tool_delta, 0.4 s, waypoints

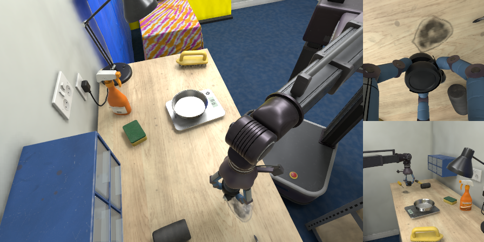R 99 588 200, -2 100 -2, -55 -3 -83, 44, tips 0 -28 145, 26 15 145, -27 15 146. Camera 693, -6 80 60, 100 8 0

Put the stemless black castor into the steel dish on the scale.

R392412497500500511485t500510496i482492493m520491492
